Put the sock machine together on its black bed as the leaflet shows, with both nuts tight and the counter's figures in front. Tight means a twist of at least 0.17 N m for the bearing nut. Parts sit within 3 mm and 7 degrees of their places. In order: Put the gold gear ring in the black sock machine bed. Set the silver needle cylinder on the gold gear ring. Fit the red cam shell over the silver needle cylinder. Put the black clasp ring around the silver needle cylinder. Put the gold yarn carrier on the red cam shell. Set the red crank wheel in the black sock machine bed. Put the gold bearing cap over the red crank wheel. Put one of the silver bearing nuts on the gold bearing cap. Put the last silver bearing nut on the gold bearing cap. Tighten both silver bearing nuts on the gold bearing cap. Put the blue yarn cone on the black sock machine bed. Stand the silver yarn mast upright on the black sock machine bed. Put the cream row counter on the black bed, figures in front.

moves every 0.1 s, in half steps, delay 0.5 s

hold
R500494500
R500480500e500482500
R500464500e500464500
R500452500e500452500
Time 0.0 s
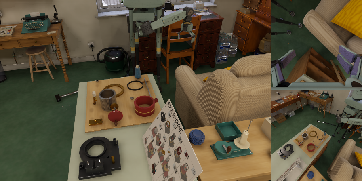C536 R601689686501600500580499440120e516650660

R500452500e500454500
R500454500e500454500
R500466500e499462498
hold
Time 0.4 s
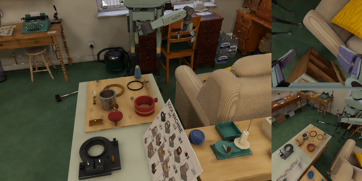C536 R601685686501600500580499440120e516646660

hold
hold
hold
hold
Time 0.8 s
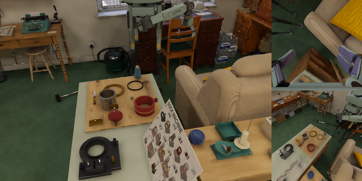C536 R601676686501600500580499440120e516636660

hold
B500499501
B500497502
B500495503
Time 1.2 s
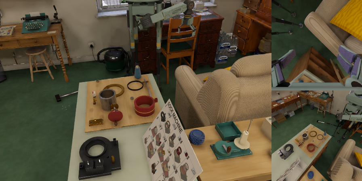C536 R601675686501600500580499440120e516636660

B501492504
B501490506
B501488508
B501486509
B501484510
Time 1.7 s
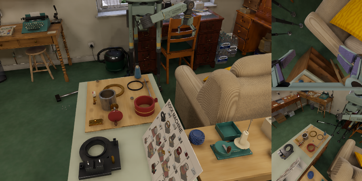C536 R600675687501600500580499441120e516636660

B502482511
B502480512
B502478513
B502476515
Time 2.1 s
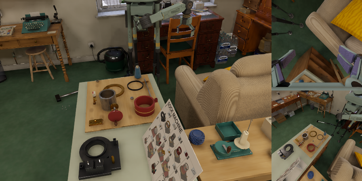C536 R598675689501600500582499442120e514636660

B502474516
B502472517
B503471518
B503468520
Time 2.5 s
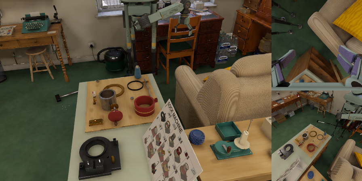C536 R593675692501600500584499445120e511636661

B503467520
B503466521
B504464522
R500500500 B504462523
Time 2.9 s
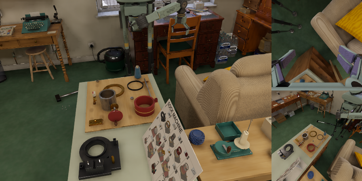C536 R587675696501600500586499449120e506636661

B504461524
B504460525
B504458526
B504458526
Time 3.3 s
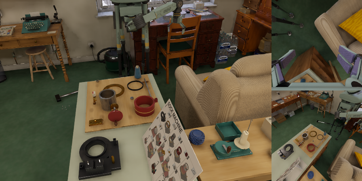C536 R579675701501600500589499455120e500636661

B504456527
B505455528
B505454529
B505454529
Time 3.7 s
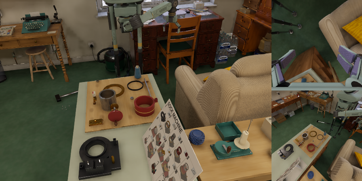C536 R570675706501600500592499461120e495636661

B504453529
B505453529
B505452529
B505452529
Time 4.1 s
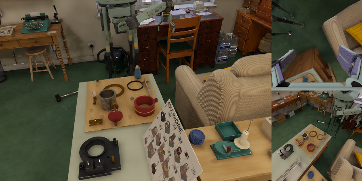C536 R559675711501600500595499468120e488636661

B505452530
B505453530
B505452530
B504452529
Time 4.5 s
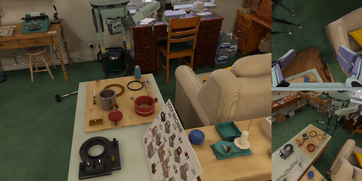C536 R545675716501600500597499477120e478636659

B505451530
B505452530
B505453529
B504454528
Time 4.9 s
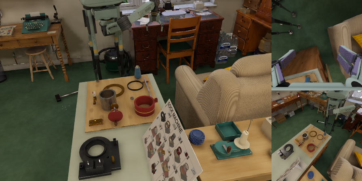C536 R532675719501600500599499486120e470636656

B505453529
B505455528
B505456528
B504456527
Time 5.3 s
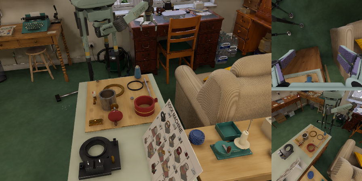C536 R520675721501600500600499493120e464636654

B504458526
B504458526
B504459525
B504460524
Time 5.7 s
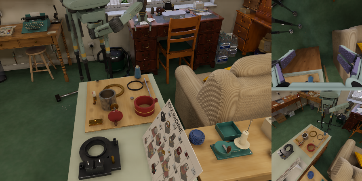C536 R506675723501600500600499503120e455636650

B504462523
B503464523
B503465522
B503467521
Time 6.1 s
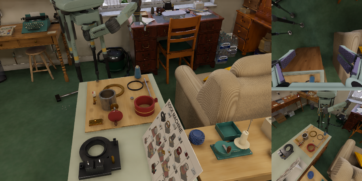C536 R495675723501600501600499509120e450636647

B503467520
B503470518
B503472517
B502473517
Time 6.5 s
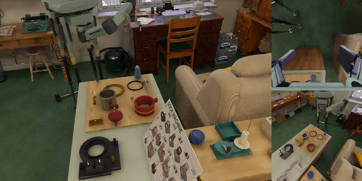C536 R484675722501600501599499516120e445636643

B502475516
B502477514
B502479513
B502481511
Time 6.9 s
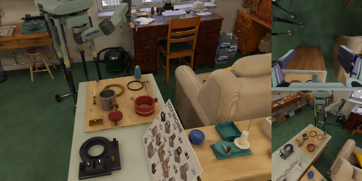C536 R475675720501600501597499522120e440636639

B501483510
B501486509
B501487508
B501489507
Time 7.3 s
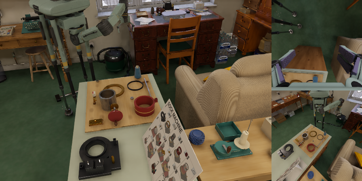C536 R469675719501600501597499526120e437636637

B501492505
B500494504
B500496502
hold
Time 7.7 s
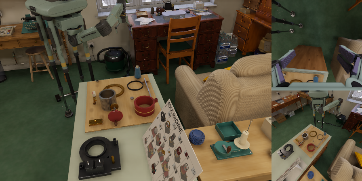C536 R464675718501600501596499529120e435636635

B500499501
B500498502
B501495503
B501492504
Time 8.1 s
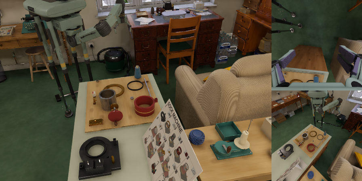C536 R462675718501600501595499530120e434636634

B501490506
B501488508
B501486509
B501484510
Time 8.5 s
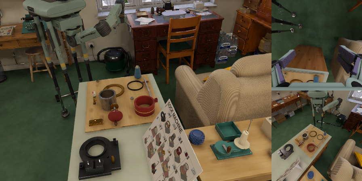C536 R461675718501600501595499531120e433636634

B501482511
B502480512
B502478513
B502476515
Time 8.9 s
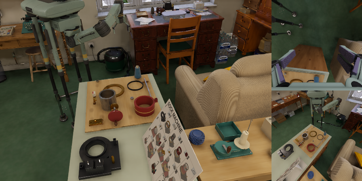C536 R458675717501600501595499533120e432636632

B502474516
B503473517
B503470518
B503468520
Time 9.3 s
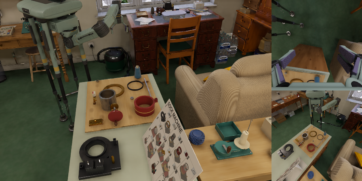C536 R453675715501600501593499536120e430636630

B503467521
B503466522
B503465522
B504462523
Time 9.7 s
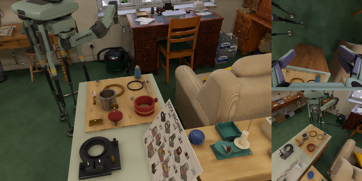C536 R446675713500600501591499540120e427636626

B504460524
B504460525
B504459526
B504458527
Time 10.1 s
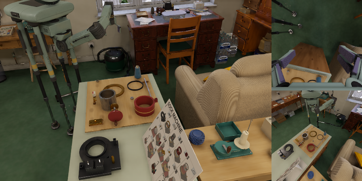C536 R437675709500600501589499546120e423636622

B504457526
B504456527
B505455528
B505455528
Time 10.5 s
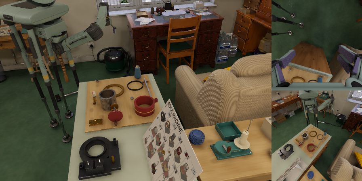C536 R428675705500600501586499552120e420636618

B505453529
B504453529
B505452530
B505453530
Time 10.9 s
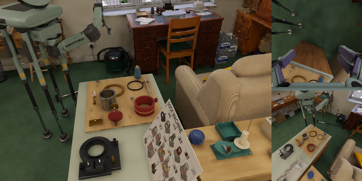C536 R416675698500600501581499559120e416636610

B505453529
B505452530
B505451530
B505452529
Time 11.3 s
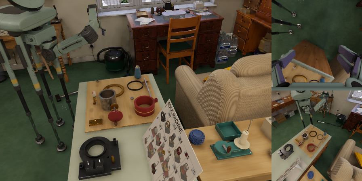C536 R405675690500600501575499566120e412636602

B504453529
B505453530
B505453530
B505454529
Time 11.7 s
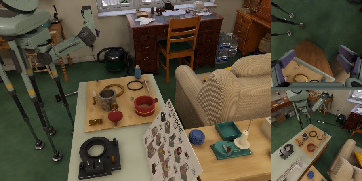C536 R394675681500600501569499572120e410636595

B504454528
B504454528
B504454528
B505456528
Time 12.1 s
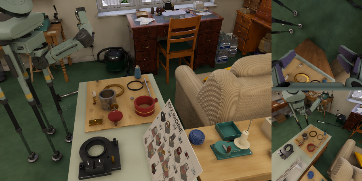C536 R385675672500600501563499578120e408636587

B505458526
B504459525
B504460525
B504461524
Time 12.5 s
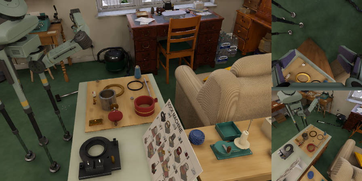C536 R376675662500600501556499583120e406636579

B504462524
B503463523
B503464522
B503467521
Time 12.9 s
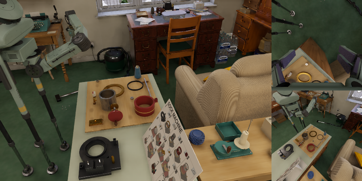C536 R370675652500600501550499587120e406636572

B503469520
B503470519
B502471517
B502473516
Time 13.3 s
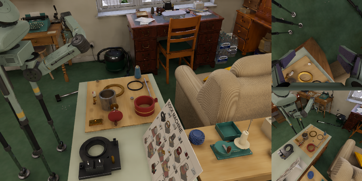C536 R364675644500600501544499590120e406636566

B502475516
B502477515
B502479513
B502482511
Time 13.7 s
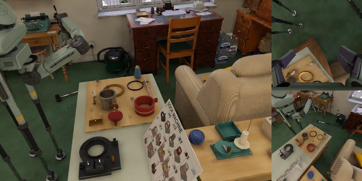C536 R360675636500600501539499592120e406636561

B502484510
B501485509
B501487508
B501490506
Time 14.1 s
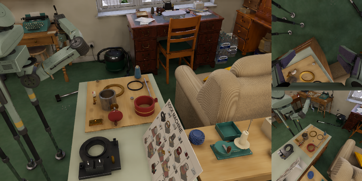C536 R358675631500600501535499594120e406636557

B501492505
B500494504
hold
B500499501
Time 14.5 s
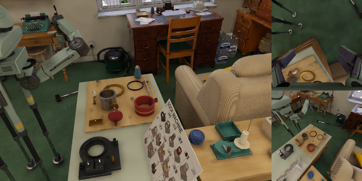C536 R356675626500600501532499595120e407636554

hold
hold
hold
hold
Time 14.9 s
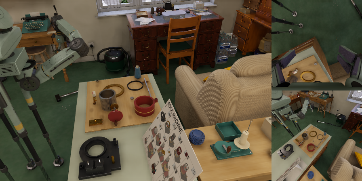C536 R355675624500600501531499595120e407636553

R515506489503510496460
R528514476505520496460
R535516470508530494460
R534516473508536494460
R533514476510538493460
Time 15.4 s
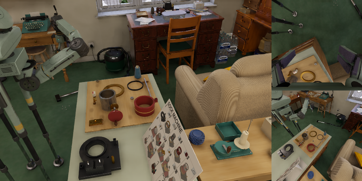C536 R355675625500600501531499595120e407636553

R535514477511536495460
R535514475511536495460
R534516477511536495460e510500451
R535516477513538494466e517524461
